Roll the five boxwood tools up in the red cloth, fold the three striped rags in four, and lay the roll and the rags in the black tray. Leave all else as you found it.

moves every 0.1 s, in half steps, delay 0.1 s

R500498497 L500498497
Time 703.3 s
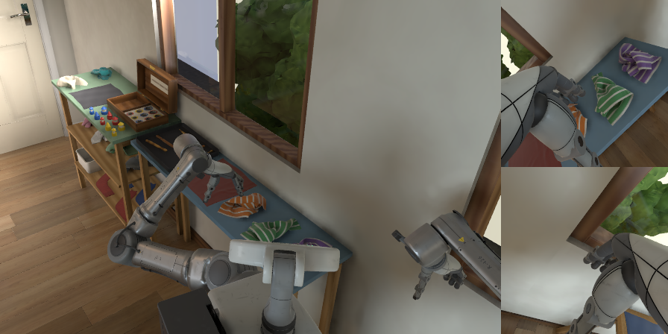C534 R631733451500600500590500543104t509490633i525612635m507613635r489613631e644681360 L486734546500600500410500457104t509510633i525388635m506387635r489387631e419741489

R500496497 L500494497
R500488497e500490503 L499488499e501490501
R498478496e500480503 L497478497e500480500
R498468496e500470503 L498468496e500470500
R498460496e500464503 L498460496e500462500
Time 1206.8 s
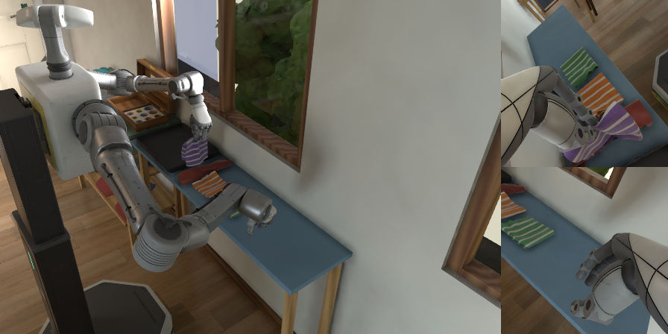C534 R513750526479597515556500583030t515527634i526574636m507574635r489543571e455680432 L454738648484597520442475577000t516464634i525450634m507449635r489454560e368697688

Lt501487496
Lt501487496
Lt501487496
Lt501487496
L495498506t501487496
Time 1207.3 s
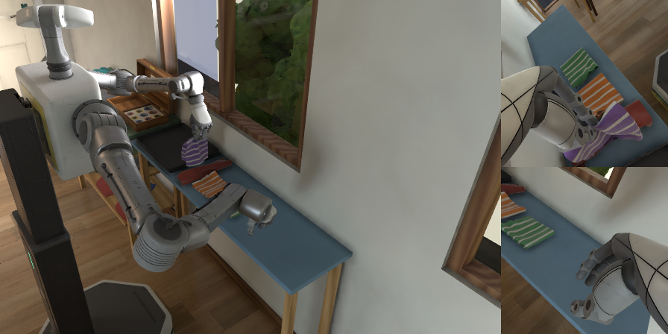C534 R513750526479597515556500583030t515527634i526574636m507574635r489543571e455680432 L454738648484597520442475577000t516464634i525450634m507449635r489454560e368697688

L491498516t501487496
L486498533t501487496
L480498552t501487496
L474498568500498500500t501487496
L471498581t501487496
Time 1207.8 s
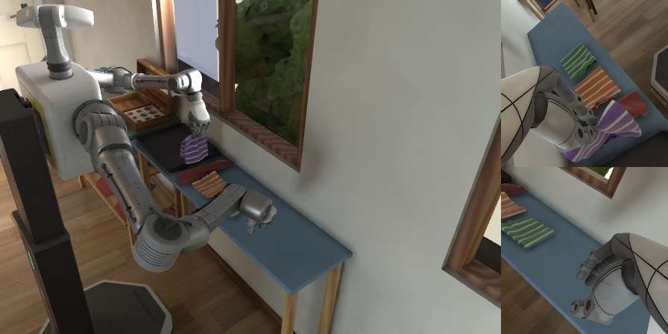C534 R513750526479597515556500583030t515527634i526574636m507574635r489543571e455680432 L451738657484597520442475577000t516464634i525450634m507449635r489454560e364696690

L467498588t501487496
L467498591t501487496
L466498590t501487496
L467498586503498500500t501487496
L469500580t501487496
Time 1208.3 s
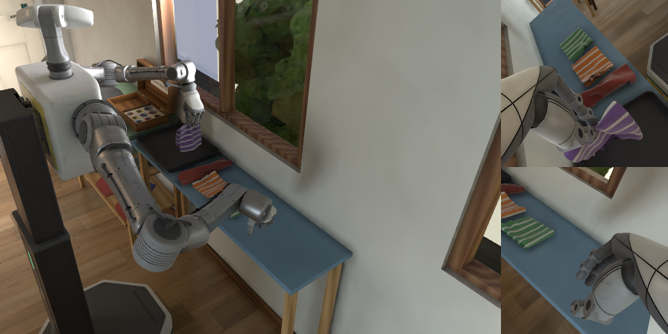C534 R513750526479597515556500583030t515527634i526574636m507574635r489543571e455680432 L443738680484597520441475577000t516464634i525450634m507449635r489454560e353691696

L472500574t501487496
L470500573t501487496
L472502574t501487496
L472504574t501487496
L473506572t501487496
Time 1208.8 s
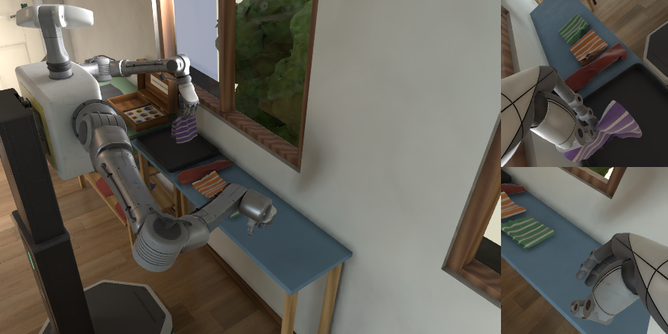C534 R513750526479597515556500583030t515527634i526574636m507574635r489543571e455680432 L436738700484597520440474576000t516464634i525450634m507449635r489454560e345687698

L473506570t501487496
L473506567t501487496
L474508557t501487496
L476508548t501487496
L476510543t501487496
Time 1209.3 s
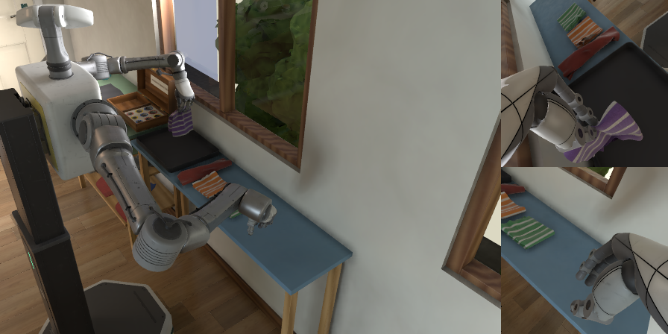C534 R513750526479597515556500583030t515527634i526574636m507574635r489543571e455680432 L429741716484597520440474576000t516464634i525450634m507449635r489454560e343685699

L477512535t501487496
L476518530t501487496
L478522528t501487496
L480524522t501487496
L487526515t501487496
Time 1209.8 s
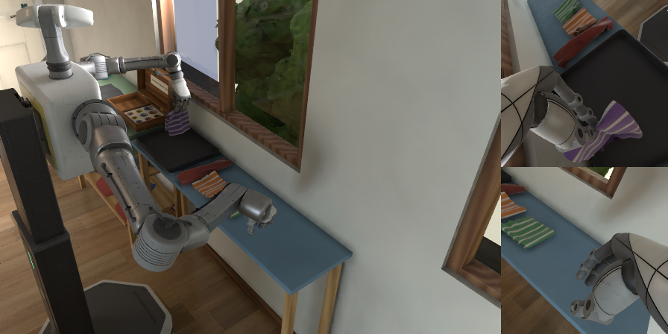C534 R513750526479597515556500583030t515527634i526574636m507574635r489543571e455680432 L424745725484597521440474576000t516464634i525450634m507449635r489454560e341685699

L495526506t501487496
L502528494501500501500t501487496
L509528484503500503500t501487496
L514528478504500504500t501487496
L517526475506500502500t501487496
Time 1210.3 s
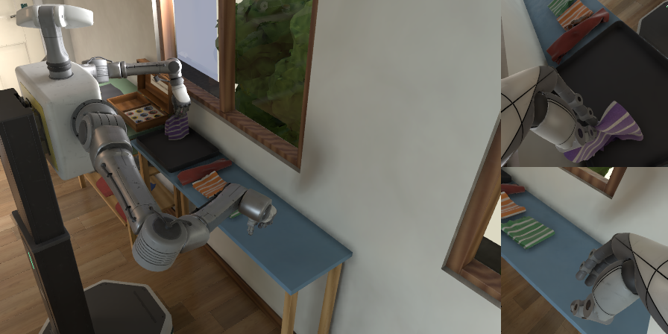C534 R513750526479597515556500583030t515527634i526574636m507574635r489543571e455680432 L424753725483596522441472576000t516464634i525450634m507449635r489454560e342688698

L520526472506502502500t501487496
L519524469506500502500t501487496
L519524469507500504500t501487496
L521524468506500505500t501487496
L521522470504500504500t501487496
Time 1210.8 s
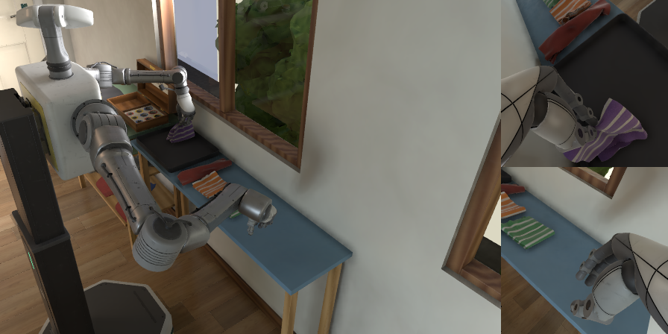C534 R513750526479597515556500583030t515527634i526574636m507574635r489543571e455680432 L430760718479594527442466574000t516464634i525450634m507449635r489454560e346693696

L517516475504500501500t501487496
L510510482504500501500t501487496
L505506488t501487496
Lt501487496
Lt501487496
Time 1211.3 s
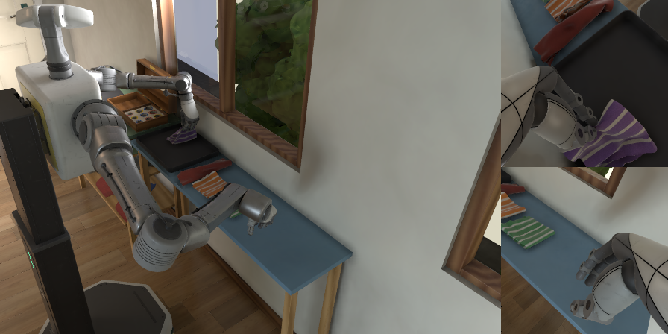C534 R513750526479597515556500583030t515527634i526574636m507574635r489543571e455680432 L433764713477593530443463573000t516464634i525450634m507449635r489454560e350696694

Lt501487496
Lt501487496
Lt501487496
Lt501487496
L500502497t501487496
L504506493501500501500t501487496
L509512487503500503500t501487496
L516516482504500504500t501487496
